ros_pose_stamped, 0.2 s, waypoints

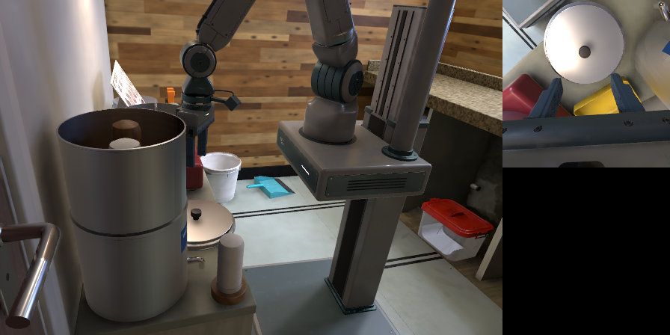R 446 107 901, 1 1 -100, 46 89 1, 62. Camera 518 877 1252, -24 -87 -44, -97 23 7
pose: {position: {x: 0.4459, y: 0.1069, z: 0.9008}, orientation: {x: 0.239, y: 0.971, z: 0.005, w: 0.005}}
gripper: {position: 0.0618}

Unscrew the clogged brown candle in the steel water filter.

pose: {position: {x: 0.4492, y: 0.1095, z: 0.9427}, orientation: {x: 0.323, y: 0.947, z: 0.004, w: 0.005}}
